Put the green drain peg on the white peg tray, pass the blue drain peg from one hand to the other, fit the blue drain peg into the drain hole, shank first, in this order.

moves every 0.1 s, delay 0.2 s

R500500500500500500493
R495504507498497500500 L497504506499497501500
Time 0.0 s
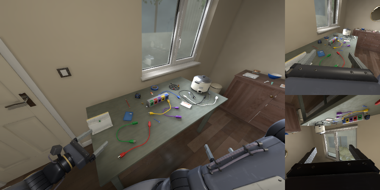C537 R601634311513514598401497513110e586550273 L445616316551518584585503448110e418541221

R489510518495492500482 L492510516497492502500
R482516530492488500500 L487516528495487502500
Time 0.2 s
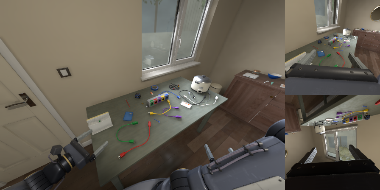C537 R601634311512515598401497513110e586550273 L445616316550518585586503449110e418541222

R476521538490484500487 L484521535493484502500
R473525543489481499500 L482525539491481502500
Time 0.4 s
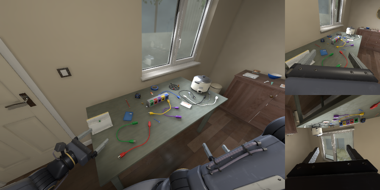C537 R598637316505519598400497506092e585550274 L443619321543521588589503455110e417541224

R474525543488481498489 L482525539490480502488
R479520533490485498500 L486521529492484502500
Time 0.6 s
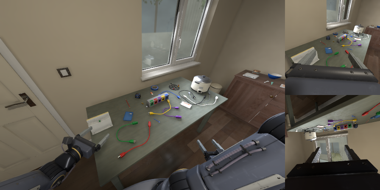C537 R592642326492527596400498492080e585549276 L439624329531527591594502467110e414542231

R486512521494491498500 L490515517494489501500
R492507512496494498500 L493511509496492500500e514498519
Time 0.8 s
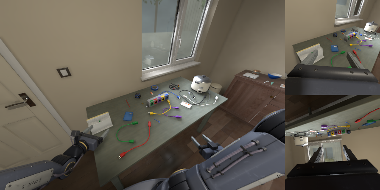C537 R586647335479535591402498479069e585550278 L435629337518534592598502480098e412544240

R493506509497495499500 L495508506497493500500e528494520
R493506510497495499500 L496509507497493500500e539492522
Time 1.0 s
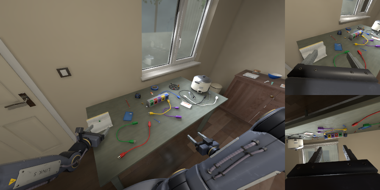C537 R584650338475538589404498473069e585550280 L433632340511538592599501487098e412544245

R494506510497495499500 L495508508497493500500e548493523
R494506510497495499500 L495507508497493500500e550496521
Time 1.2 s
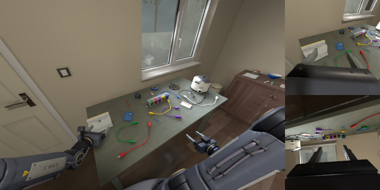C537 R582651341472541587405498470069e585551281 L433634342507540591600501492098e418543250

R492506511497495498489 L495508507497492500477e557500522
R489509516496492498500 L494514507495489500500e578508528
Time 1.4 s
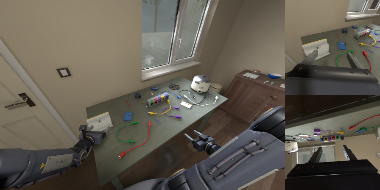C537 R581653343469543585406498466069e585551282 L432636344502542591600501497098e428541255

R486513521495490497500 L493517508493486500500e594519529
R485515524494489497487 L494517509493485500460e590529523
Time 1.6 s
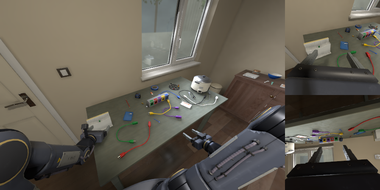C537 R579654346465546582408499462066e586552283 L430639345496545589600500504098e440541260

R482517528493487496500 L493522506492481498465e582539518
R478520535492483494489 L492529503490476497461e572544514
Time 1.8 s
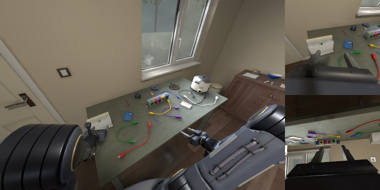C537 R576658351460550577411499454051e587553285 L429643347487550586599501514073e459545266

R476523538491482492500 L493528501491477497500e547535510
R475524540491481491493 L494524500492480497500e525524508
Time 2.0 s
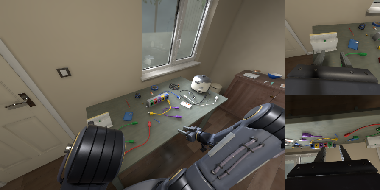C537 R572662358453555569417499444039e589556289 L428648349476556579596500529044e477553271

R479519534493484492500 L496515498495488497500e510511505
R484515527495487494500 L499506498e503504502
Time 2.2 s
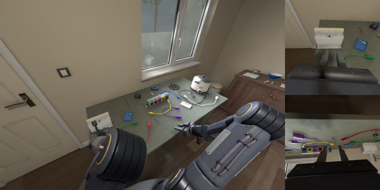C537 R566668367448563557426500433029e590560296 L426654349464561570589500545026e488561273

R490509516497492496500
R496503505 L500499499500500500500
